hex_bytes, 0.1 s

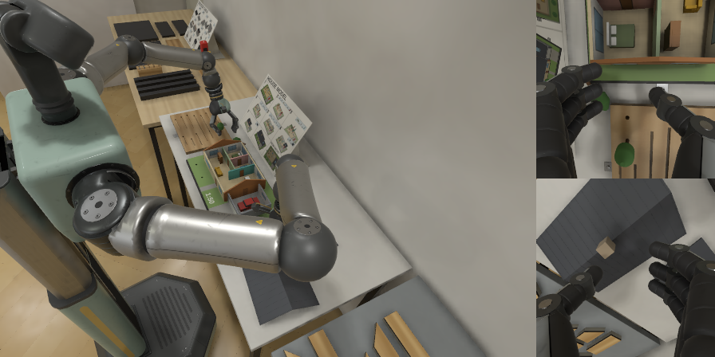R 91 835 518, 0 100 0, 26 0 96, 49, tips 0 -34 145, 23 32 146, 0 33 147, -23 33 147. L -130 888 1107, 27 92 -29, -92 15 -36, 50, tips 0 35 145, 23 -33 147, 0 -33 147, -23 -33 146. Base. Camera 995, 5 73 68, 100 -7 0

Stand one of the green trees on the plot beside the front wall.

8008008008008008009C280080080080080080080080080080080080077978C8398B08176879A8800800800800800800800800800800800800800800800
